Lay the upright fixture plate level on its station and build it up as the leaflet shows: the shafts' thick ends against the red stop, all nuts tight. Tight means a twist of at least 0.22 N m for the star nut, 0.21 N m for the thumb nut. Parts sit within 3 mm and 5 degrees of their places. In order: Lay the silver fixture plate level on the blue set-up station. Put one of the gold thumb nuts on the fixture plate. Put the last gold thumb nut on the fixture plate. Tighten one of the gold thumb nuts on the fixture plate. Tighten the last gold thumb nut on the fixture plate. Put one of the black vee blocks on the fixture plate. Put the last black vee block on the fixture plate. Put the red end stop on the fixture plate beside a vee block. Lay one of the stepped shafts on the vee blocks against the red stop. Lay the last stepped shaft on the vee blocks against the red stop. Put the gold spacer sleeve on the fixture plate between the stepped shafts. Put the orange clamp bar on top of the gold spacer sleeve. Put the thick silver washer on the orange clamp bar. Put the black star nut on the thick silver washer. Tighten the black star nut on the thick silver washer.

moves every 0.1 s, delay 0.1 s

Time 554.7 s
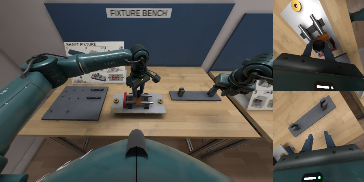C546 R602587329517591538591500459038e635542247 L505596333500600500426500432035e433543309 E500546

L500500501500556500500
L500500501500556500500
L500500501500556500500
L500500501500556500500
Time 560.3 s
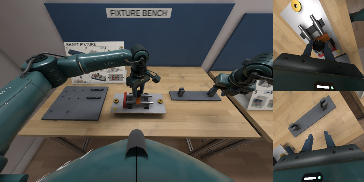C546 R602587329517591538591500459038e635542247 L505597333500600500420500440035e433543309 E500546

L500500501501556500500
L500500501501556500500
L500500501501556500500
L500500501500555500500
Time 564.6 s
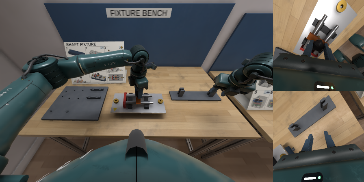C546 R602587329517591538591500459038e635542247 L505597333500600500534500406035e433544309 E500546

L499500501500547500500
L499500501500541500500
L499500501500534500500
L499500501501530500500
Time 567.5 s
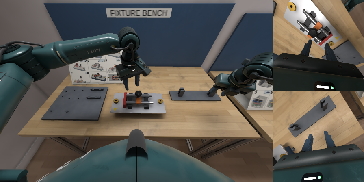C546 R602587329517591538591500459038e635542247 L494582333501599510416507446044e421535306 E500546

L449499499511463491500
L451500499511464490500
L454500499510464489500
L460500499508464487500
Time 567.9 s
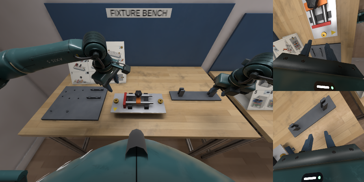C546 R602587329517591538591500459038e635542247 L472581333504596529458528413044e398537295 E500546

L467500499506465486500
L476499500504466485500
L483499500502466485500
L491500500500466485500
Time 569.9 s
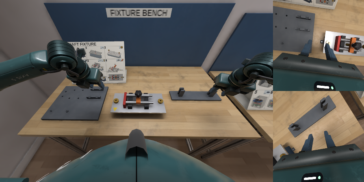C546 R602586329517591538591500459038e635542247 L455581333505591542599500489044e384544281 E500546

hold
hold
hold
hold
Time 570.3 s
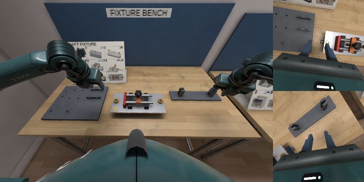C546 R602586329517591538591500459038e635542247 L455581333505591542599500489044e384544281 E500546

done
